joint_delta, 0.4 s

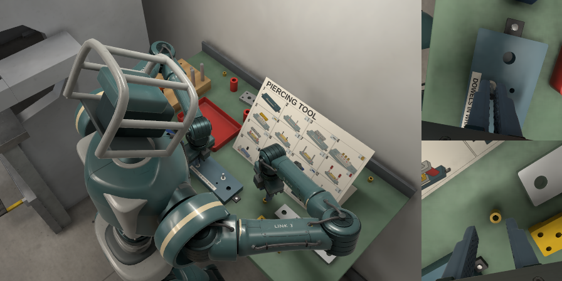R joints 91 38 -108 118 -98 74 -86, 373 -126 57, 0 0 -100, -24 -97 0, 35. L joints 83 32 -105 134 -105 89 20, 267 115 56, -1 14 -99, 99 10 1, 7. Torso joints 428. Base. Camera -116 -526 1160, 34 49 -80, 80 -59 -2

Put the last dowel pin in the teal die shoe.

L490500491494484494498493
